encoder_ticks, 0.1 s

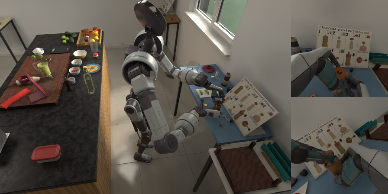R joints 48 46 -74 112 -16 -41 148, 644 -15 911, 37 80 -48, 91 -42 -1, 28, tips 21 24 153, 22 89 155, 9 56 79. L joints 35 25 -41 121 5 -81 94, 646 -2 998, 31 -53 -79, -86 -51 1, 31, tips 22 -23 153, 22 -92 154, 9 -56 78. Torso joints 553. Base. Camera 217 -1126 2036, -12 71 -69, 99 17 0
2592,2571,1203,3326,1861,1584,3733,28,21,24,153,22,89,155,9,56,79,2447,2332,1578,3425,2102,1128,3115,31,22,-23,153,22,-92,154,9,-56,78,553,0,0,2048

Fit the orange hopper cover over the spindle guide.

2592,2571,1203,3326,1861,1584,3733,13,23,48,148,26,65,149,9,56,79,2446,2332,1577,3423,2100,1130,3115,16,24,-47,148,25,-69,149,9,-56,78,553,0,0,2048
